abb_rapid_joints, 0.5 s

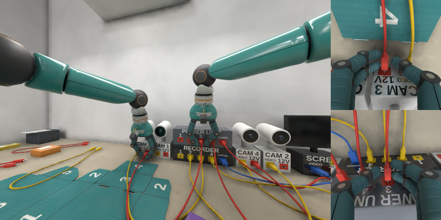R joints 109 41 -85 76 86 -76 -23, 620 -76 944, 27 -2 -96, 13 99 1, 17, tips 0 -17 145, 12 16 146, -12 17 147. L joints 99 46 -83 70 85 -68 -50, 650 154 876, 25 -3 -97, 13 99 0, 17, tips 0 17 145, 12 -16 146, -12 -17 147. Torso joints 449. Base. Head 7 0. Camera 195 11 1064, 99 12 0, 12 -99 0
T_ROB_R: MoveAbsJ [108.8,40.8,-84.9,75.7,86.0,-75.9,-22.7], vmax, fine, tool0;
T_ROB_R: g_MoveTo 16.9;
T_ROB_R: Set_thumb [0.0,-17.4,145.0];
T_ROB_R: Set_index [11.5,16.0,146.4];
T_ROB_R: Set_middle [-11.5,17.4,146.8];
T_ROB_L: MoveAbsJ [98.7,45.9,-83.4,70.0,85.1,-67.8,-50.0], vmax, fine, tool0;
T_ROB_L: g_MoveTo 17.2;
T_ROB_L: Set_thumb [0.0,17.4,144.9];
T_ROB_L: Set_index [11.5,-16.4,146.0];
T_ROB_L: Set_middle [-11.5,-17.4,146.6];
Set_torso [449.0];
Set_base [0.0,0.0,0.0];
Set_head [6.8,0.1];

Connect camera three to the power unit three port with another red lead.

T_ROB_R: MoveAbsJ [108.9,40.3,-84.8,74.8,86.9,-76.9,-22.4], vmax, fine, tool0;
T_ROB_R: g_MoveTo 6.4;
T_ROB_R: Set_thumb [0.0,-10.8,145.0];
T_ROB_R: Set_index [11.5,8.5,146.6];
T_ROB_R: Set_middle [-11.5,15.5,146.2];
T_ROB_L: MoveAbsJ [98.4,46.5,-83.4,71.2,84.4,-67.3,-48.3], vmax, fine, tool0;
T_ROB_L: g_MoveTo 0.0;
T_ROB_L: Set_thumb [0.0,8.9,145.8];
T_ROB_L: Set_index [11.5,-8.3,147.0];
T_ROB_L: Set_middle [-11.5,-13.8,146.4];
Set_base [0.1,0.0,0.0];
